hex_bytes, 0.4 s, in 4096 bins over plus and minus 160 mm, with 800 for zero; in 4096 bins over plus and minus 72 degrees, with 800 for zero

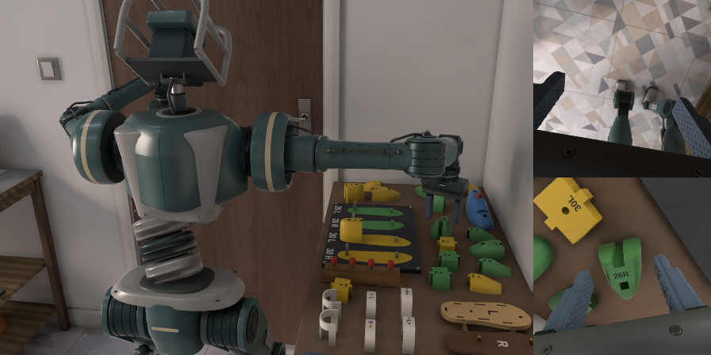R 461 650 1325, 0 100 1, -79 0 61, 62. L -338 488 1666, 0 100 0, 98 0 -21, 110. Base. Camera 716, -1 36 93, 100 4 0

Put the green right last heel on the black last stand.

8057FFA098008008006F3800800800800800800000800800800
